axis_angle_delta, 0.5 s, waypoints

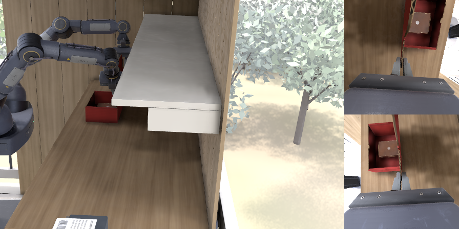R 575 -105 171, 10 52 -85, 99 -14 3, 3. L 617 209 177, 0 -25 -97, -99 13 -3, 7. Base. Camera 572 -1973 836, 13 92 -38, 99 -12 5

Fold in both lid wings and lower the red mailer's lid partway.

right position: -0.1 0.0 -0.1; rotation: -0.01 0.08 1.00 0.4; gripper: 0.4
left position: 0.0 0.0 -0.1; gripper: 0.4
base: 0.0 0.0 0.0
